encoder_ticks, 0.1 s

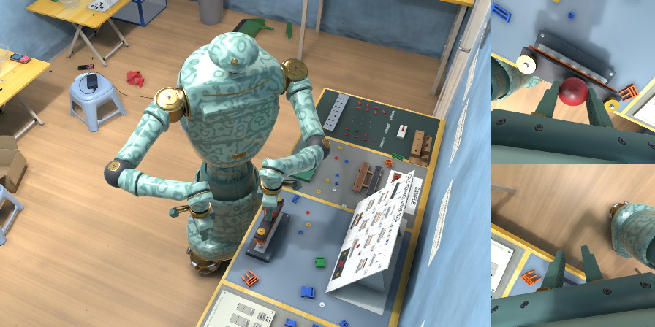R joints 83 54 -72 108 119 -118 2, 492 -267 118, 0 0 -100, -100 -1 0, 27. L joints 78 -1 -58 81 122 -152 -170, 511 -27 146, 0 0 -100, 86 -51 0, 42. Torso joints 246. Base. Camera 1426 -497 1479, -63 26 -73, 37 93 1
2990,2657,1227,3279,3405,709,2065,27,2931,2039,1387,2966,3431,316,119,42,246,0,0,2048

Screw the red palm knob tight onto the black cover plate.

2989,2656,1226,3278,3404,709,2065,27,2918,2031,1404,2962,3436,285,76,57,246,0,0,2048
